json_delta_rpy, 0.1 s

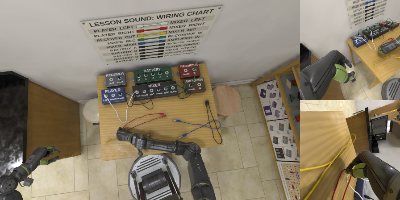R 508 29 848, 57 -8 -82, 17 99 1, 0, tips 15 41 125, 17 51 125, 6 45 63, -10 43 56, -22 42 51. L 501 359 1073, -19 -38 -91, -90 43 2, 6, tips 15 -32 124, 15 -62 125, 6 -44 74, -10 -40 66, -22 -39 60. Base. Camera 405 -123 1965, 20 -8 -98, -38 -92 0

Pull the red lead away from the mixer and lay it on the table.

{"right": {"position": {"x": -0.2, "y": 0.3, "z": -2.0}, "thumb": {"thumb_x": -0.7, "thumb_y": -8.1, "thumb_z": 2.8}, "index": {"index_x": -1.4, "index_y": 7.7, "index_z": 3.1}, "middle": {"middle_x": 0.0, "middle_y": -0.5, "middle_z": 2.0}, "ring": {"ring_x": 0.1, "ring_y": -1.1, "ring_z": 1.1}}, "left": {"position": {"x": -0.2, "y": -0.1, "z": 1.8}, "grip": 0.07}}
